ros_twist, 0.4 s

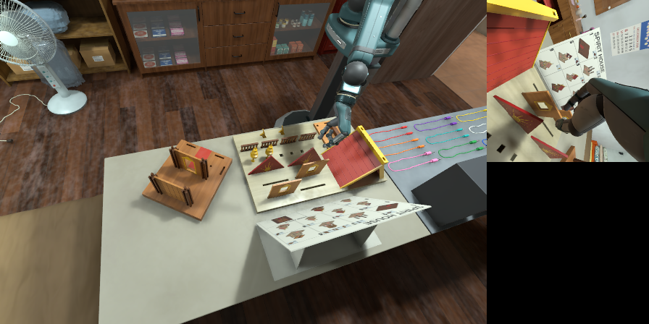R 451 636 986, 50 3 -87, -5 100 0, 12, tips 15 28 124, 15 66 125, 6 43 74. Base. Camera 891 1051 1588, -18 -52 -84, -97 21 8

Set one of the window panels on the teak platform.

twist: {linear: {x: 0.005, y: 0.010, z: -0.009}, angular: {x: 0.00, y: 0.00, z: 0.00}}
gripper: {position: 0.011}
thumb: {thumb_x: 0.000, thumb_y: 0.000, thumb_z: 0.000}
index: {index_x: 0.000, index_y: 0.000, index_z: 0.000}
middle: {middle_x: 0.000, middle_y: 0.000, middle_z: 0.000}
cmd_vel: {linear: {x: 0.000, y: 0.000}, angular: {z: 0.006}}
